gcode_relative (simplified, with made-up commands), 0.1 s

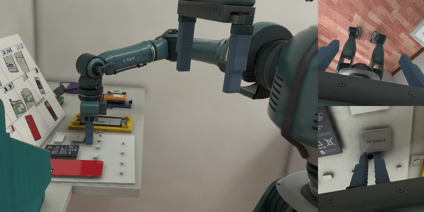R 383 -470 19, 0 0 -100, -30 -95 0, 12. L 353 8 322, 0 0 -100, 0 -100 0, 110. Camera 626 395 421, -44 -84 -31, -89 44 8

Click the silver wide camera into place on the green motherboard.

T1 G91 G1 X-0.1 Y-0.1 Z4.7 A0.0 B0.0 C0.0 S9.2
